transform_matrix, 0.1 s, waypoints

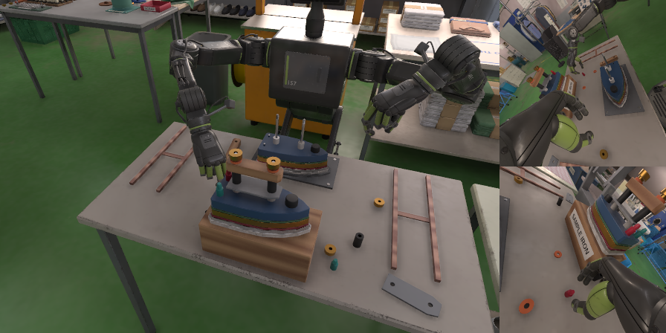R 620 -128 63, 0 0 -100, 68 73 0, 35, tips 15 22 125, 24 72 125, 6 72 125, -10 40 66, -22 40 59. L 472 267 223, -5 -2 -100, -40 92 0, 29, tips 15 -25 124, 24 -69 125, 6 -69 125, -10 -41 66, -22 -39 59. Base. Camera 1228 191 667, -72 -26 -64, -34 94 0
right matrix: -0.734 0.679 0.003 0.620 0.679 0.734 -0.002 -0.128 -0.004 0.001 -1.000 0.063; gripper: 0.035; thumb: 0.015 0.022 0.125; index: 0.024 0.072 0.125; middle: 0.006 0.072 0.125; ring: -0.010 0.040 0.066; little: -0.022 0.040 0.059
left matrix: -0.915 -0.401 -0.046 0.472 -0.400 0.916 -0.020 0.267 0.050 0.000 -0.999 0.223; gripper: 0.029; thumb: 0.015 -0.025 0.124; index: 0.024 -0.069 0.125; middle: 0.006 -0.069 0.125; ring: -0.010 -0.041 0.066; little: -0.022 -0.039 0.059
base: 0.000 0.000 0.000

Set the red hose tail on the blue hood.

right matrix: -0.743 0.669 0.001 0.619 0.669 0.743 0.002 -0.127 0.001 0.002 -1.000 0.049; gripper: 0.026; thumb: 0.015 0.031 0.124; index: 0.023 0.069 0.125; middle: 0.006 0.069 0.124; ring: -0.010 0.040 0.065; little: -0.021 0.040 0.058
left matrix: -0.915 -0.401 -0.046 0.472 -0.400 0.916 -0.020 0.268 0.050 0.000 -0.999 0.222; thumb: 0.015 -0.024 0.124; index: 0.024 -0.070 0.125; middle: 0.006 -0.070 0.125
base: 0.000 0.001 0.000
